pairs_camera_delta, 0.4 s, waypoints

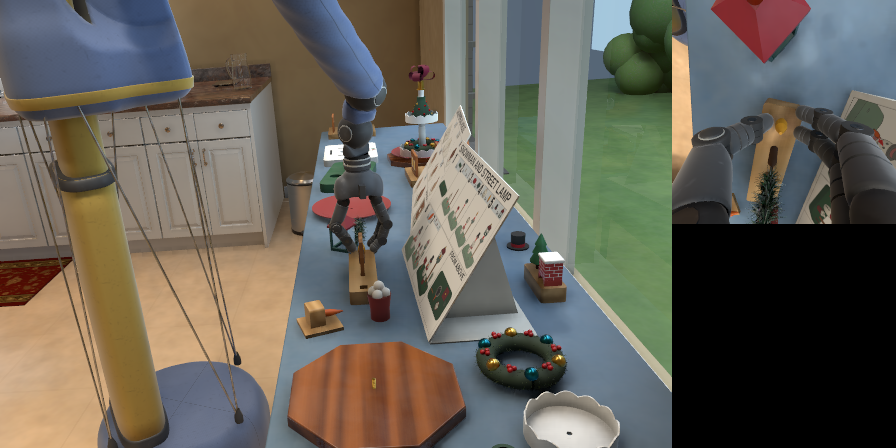R 61 44 1355, 7 94 34, 99 -12 12, 27, tips 0 -26 177, 15 24 178, -15 24 178. Base. Camera 570, -8 -93 -35

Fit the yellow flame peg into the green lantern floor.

position x=+2 y=+0 z=+1 grip=+1 thumb thumb_x=+0 thumb_y=+0 thumb_z=+0 index index_x=+0 index_y=+0 index_z=+0 middle middle_x=+0 middle_y=+0 middle_z=+0
